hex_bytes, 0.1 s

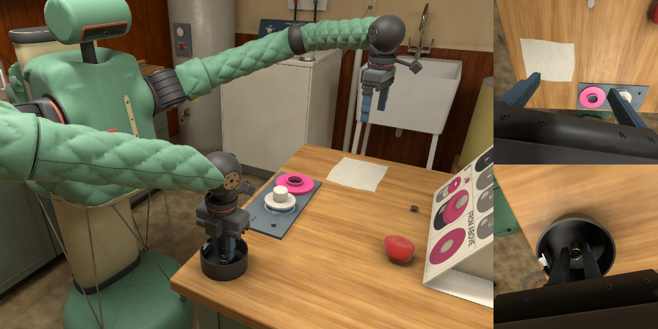R -54 560 638, 1 100 0, 87 -1 -49, 20. L 353 337 962, 0 100 0, -63 0 -78, 110. Camera 1375, 0 46 89, 100 0 0

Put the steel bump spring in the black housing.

8007FF805800800800FF9800800800800800800000
